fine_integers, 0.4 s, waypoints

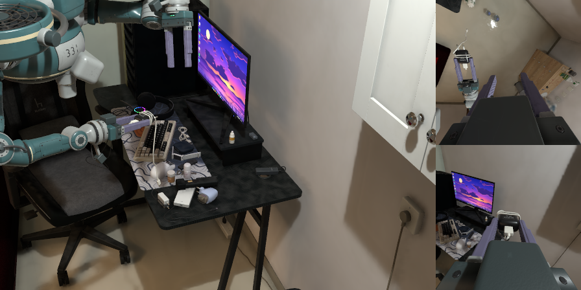R 292 76 1284, 38 91 -14, 92 -37 9, 41. L 417 91 1489, 21 -35 -91, 94 -18 28, 50. Camera 1054 -1221 2156, -31 78 -54, 92 38 3
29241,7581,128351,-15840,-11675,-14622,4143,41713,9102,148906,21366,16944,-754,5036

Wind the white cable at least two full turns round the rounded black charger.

29241,7584,128363,-15832,-11667,-14627,3196,41714,9103,148907,21366,16944,-753,5036
